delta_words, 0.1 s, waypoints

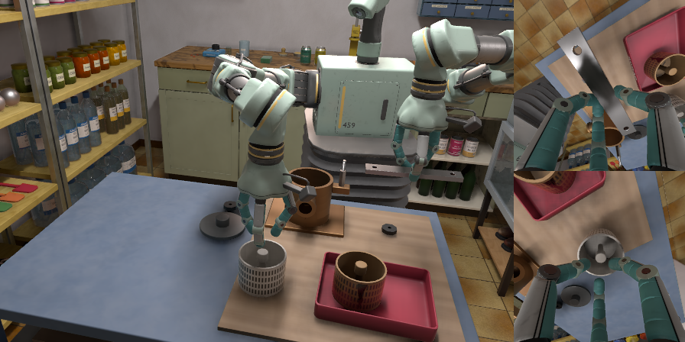R 23 443 642, 0 100 0, -94 0 -33, 31, tips 0 -24 147, 21 12 147, -20 11 147. L 322 358 758, 1 100 0, -19 0 -98, 14, tips 0 32 146, 5 -5 143, -4 -5 145. Base. Camera 1446, 1 44 90, 100 -3 0

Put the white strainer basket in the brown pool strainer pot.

R right 1 down 17 near 5 close 1t500500500i500500500m500500500 L up 2 away 1 tipaway 0 open 12t500468484i469519469m533522465 B500500500
